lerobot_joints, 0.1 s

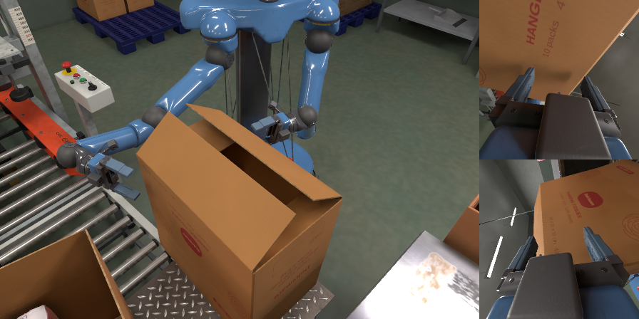R joints 59 67 40 90 -104 18, 583 -626 418, 71 70 -8, -8 -3 -100, 94. L joints -32 28 113 53 -62 71, 501 -228 410, 24 -97 3, 18 7 98, 94. Torso joints 291. Camera 1306 -542 1155, -68 22 -70, 32 95 -1
{"right_j1.pos": 58.7, "right_j2.pos": 67.2, "right_j3.pos": 39.8, "right_j4.pos": 89.5, "right_j5.pos": -104.1, "right_j6.pos": 18.3, "right_grip.pos": 100, "left_j1.pos": -31.7, "left_j2.pos": 27.9, "left_j3.pos": 113.0, "left_j4.pos": 52.5, "left_j5.pos": -61.7, "left_j6.pos": 71.0, "left_grip.pos": 100, "t1.pos": 291.0}

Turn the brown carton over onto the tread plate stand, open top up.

{"right_j1.pos": 58.7, "right_j2.pos": 67.7, "right_j3.pos": 40.1, "right_j4.pos": 89.7, "right_j5.pos": -104.0, "right_j6.pos": 19.2, "right_grip.pos": 100, "left_j1.pos": -31.7, "left_j2.pos": 28.6, "left_j3.pos": 113.2, "left_j4.pos": 52.1, "left_j5.pos": -62.2, "left_j6.pos": 71.8, "left_grip.pos": 100, "t1.pos": 265.5}
